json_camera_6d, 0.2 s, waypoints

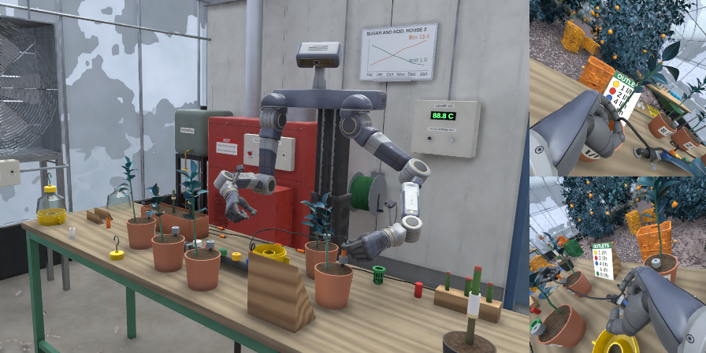R -46 152 1583, 75 61 -24, -41 15 -90, 22, tips 16 21 106, 16 73 108, 6 43 74, -10 40 66, -21 39 60. L 240 221 1352, -90 24 35, 33 -15 93, 0, tips 17 -39 105, 19 -53 108, 7 -45 63, -10 -43 56, -22 -42 51. Base. Camera 624, 3 -98 -18
{"right": {"position": [-0.046, 0.152, 1.583], "rotation": [0.515, -0.775, -0.367, -0.411, 0.152, -0.899], "gripper": 0.022, "thumb": [0.016, 0.021, 0.106], "index": [0.016, 0.073, 0.108], "middle": [0.006, 0.043, 0.074], "ring": [-0.010, 0.040, 0.066], "little": [-0.021, 0.039, 0.060]}, "left": {"position": [0.240, 0.221, 1.352], "rotation": [-0.273, -0.960, -0.057, 0.326, -0.148, 0.934], "gripper": 0.000, "thumb": [0.017, -0.039, 0.105], "index": [0.019, -0.053, 0.108], "middle": [0.007, -0.045, 0.063], "ring": [-0.010, -0.043, 0.056], "little": [-0.022, -0.042, 0.051]}, "base": [0.000, 0.000, 0.000]}

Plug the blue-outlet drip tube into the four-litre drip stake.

{"right": {"position": [-0.046, 0.152, 1.583], "rotation": [0.515, -0.774, -0.367, -0.411, 0.153, -0.899], "gripper": 0.022, "thumb": [0.016, 0.021, 0.107], "index": [0.016, 0.073, 0.108], "middle": [0.006, 0.043, 0.074], "ring": [-0.010, 0.040, 0.066], "little": [-0.021, 0.039, 0.059]}, "left": {"position": [0.239, 0.240, 1.359], "rotation": [-0.284, -0.957, -0.063, 0.328, -0.158, 0.931], "gripper": 0.000, "thumb": [0.021, -0.062, 0.088], "index": [0.025, -0.028, 0.088], "middle": [0.007, -0.045, 0.063], "ring": [-0.010, -0.044, 0.056], "little": [-0.021, -0.042, 0.051]}, "base": [0.000, 0.000, 0.000]}
